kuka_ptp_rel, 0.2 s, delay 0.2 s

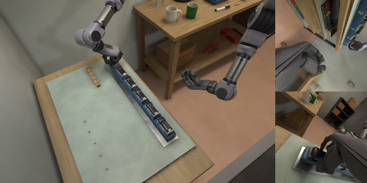R joints -13 34 84 61 -101 -140, 194 -434 62, 0 4 -100, -70 72 3, 14, tips 15 26 108, 23 65 109, 5 45 63, -12 43 55, -28 40 51. L joints -6 -9 46 63 -86 21, 100 -61 41, -45 -80 40, -11 50 86, 10, tips 15 -34 124, 22 -59 125, 5 -59 125, -12 -60 122, -31 -61 110. Torso joints 661. Base. Camera 776 20 707, -54 -30 -78, -43 90 -5

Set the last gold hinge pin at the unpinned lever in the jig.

R: PTP_REL {A1 -0.58, A2 0.92, A3 1.01, A4 1.39, A5 0.29, A6 1.25}
R: GRIP(15.3)
R: SET_thumb({thumb_x 0.9, thumb_y 0.7, thumb_z -0.1})
R: SET_middle({middle_x 0.0, middle_y -1.7, middle_z 5.3})
R: SET_ring({ring_x 0.0, ring_y -0.5, ring_z 2.0})
R: SET_little({little_x 0.5, little_y -1.6, little_z 3.2})
L: PTP_REL {A1 0.06, A2 -0.03, A3 -0.15, A4 0.00, A5 0.05, A6 -0.07}
L: GRIP(9.6)
